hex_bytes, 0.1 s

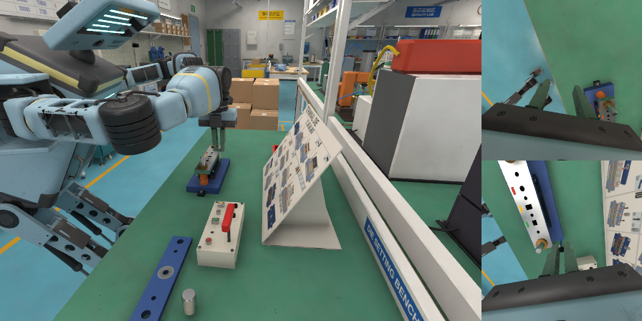R -68 294 743, 1 100 0, 99 -1 -12, 11. L -195 282 1084, 0 100 -1, 80 -1 -60, 45. Base. Camera 449, 0 42 91, 100 0 0

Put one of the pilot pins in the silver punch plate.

8FB785804800800800FFF80080080080080080097C800800800
